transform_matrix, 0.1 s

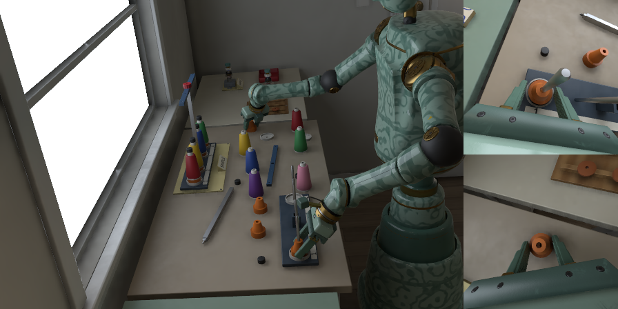R 600 -452 24, 26 -45 -85, -86 -51 1, 45. L 436 444 41, 61 2 -79, 1 -100 -2, 54. Base. Camera 449 1618 936, 11 -89 -45, -99 -7 -11
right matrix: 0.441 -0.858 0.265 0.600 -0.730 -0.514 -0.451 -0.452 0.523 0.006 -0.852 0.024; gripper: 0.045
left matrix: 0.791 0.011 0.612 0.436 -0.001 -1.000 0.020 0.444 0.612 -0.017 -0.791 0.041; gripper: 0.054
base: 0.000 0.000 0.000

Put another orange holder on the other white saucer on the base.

right matrix: 0.446 -0.855 0.264 0.599 -0.729 -0.518 -0.447 -0.450 0.519 0.007 -0.855 0.027; gripper: 0.038
left matrix: 0.791 0.011 0.612 0.436 -0.001 -1.000 0.020 0.444 0.612 -0.017 -0.790 0.045; gripper: 0.060
